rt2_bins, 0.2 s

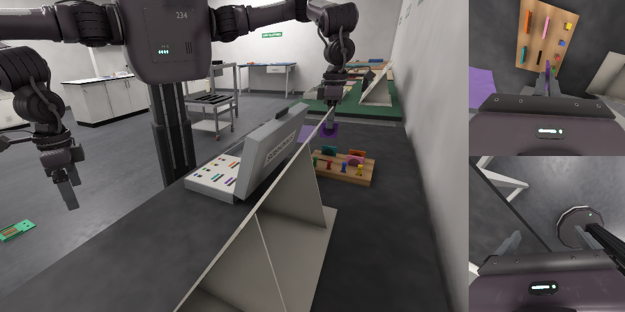R 348 -363 94, 0 0 -100, -100 0 0, 110. L 490 351 160, 0 0 -100, 62 -78 0, 6. Base. Camera 959 -244 388, -80 43 -42, 49 87 -5

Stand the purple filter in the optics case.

0 128 128 128 128 128 128 0 131 111 153 128 128 158 255 128 128 128
